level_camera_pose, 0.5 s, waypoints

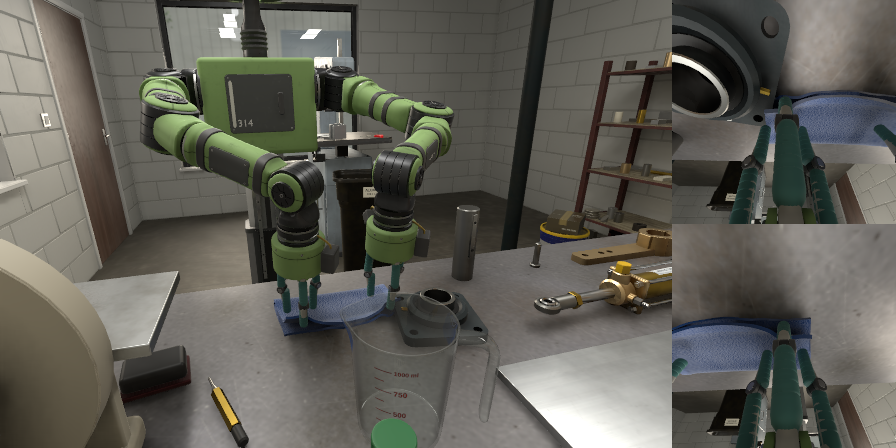R -69 337 535, -4 99 17, -73 8 -68, 39. L 81 329 571, -4 99 17, -73 9 -68, 40. Camera 372, -1 32 95, 100 3 0
R483584384496599517427508432039 L520582393496599517427509432040

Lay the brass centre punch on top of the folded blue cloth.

R481573378499599510414504449040 L524566393496598517427509432040
